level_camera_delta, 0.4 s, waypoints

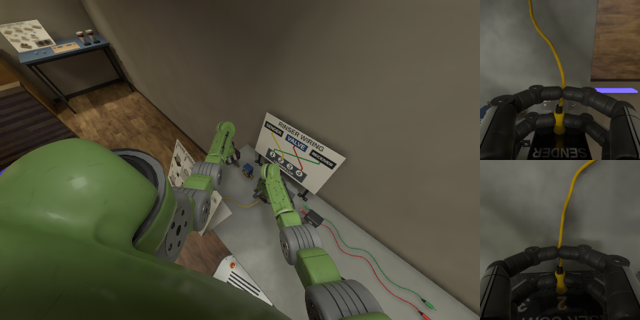R 136 843 375, 0 100 -1, -67 0 74, 0, tips 19 -8 131, 18 5 131, -18 11 129, -18 -11 129. L -71 794 590, -1 100 -2, -67 1 74, 0, tips 18 9 131, 18 -4 130, -18 -11 129, -18 10 129. Base. Camera 874, 0 80 60, 100 -1 0

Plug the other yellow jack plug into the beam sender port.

R502500502501501499514t500488499i500514499m500509501r500491501 L504500502500500500514t500511500i500485500m500492501r500509501 B501500499
